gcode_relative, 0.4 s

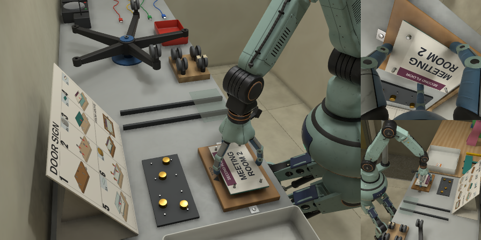R 295 288 44, -2 -1 -100, -43 90 0, 123, tips 0 -69 148, 62 33 147, -61 34 147. Base. Camera 330 965 724, 14 -76 -64, -98 -18 1

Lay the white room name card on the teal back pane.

G91 G1 X2.2 Y-6.1 Z22.0 A0.0 B0.0 C0.0 S131.1
M100 (thumb) 0.0 -5.1 -0.1
M100 (index) 4.2 2.1 0.2
M100 (middle) -4.1 1.7 0.3
